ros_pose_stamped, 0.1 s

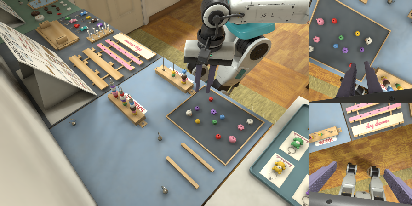R 367 69 262, 0 0 -100, 0 -100 0, 128. L 395 440 78, 0 -1 -100, 87 -50 1, 22. Base. Camera 650 843 565, -13 -63 -77, -95 30 -8
right_pose: {position: {x: 0.3666, y: 0.0685, z: 0.2617}, orientation: {x: -1.000, y: 0.000, z: -0.001, w: 0.001}}
right_gripper: {position: 0.1280}
left_pose: {position: {x: 0.3951, y: 0.4401, z: 0.0776}, orientation: {x: 0.865, y: 0.502, z: -0.002, w: 0.004}}
left_gripper: {position: 0.0225}
base: {forward: 0.0000, left: 0.0000, turn_left: 0.000}

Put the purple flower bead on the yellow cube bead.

right_pose: {position: {x: 0.3665, y: 0.0685, z: 0.2617}, orientation: {x: -1.000, y: 0.000, z: -0.001, w: 0.000}}
left_pose: {position: {x: 0.3815, y: 0.4824, z: 0.0570}, orientation: {x: 0.821, y: 0.571, z: 0.000, w: 0.003}}
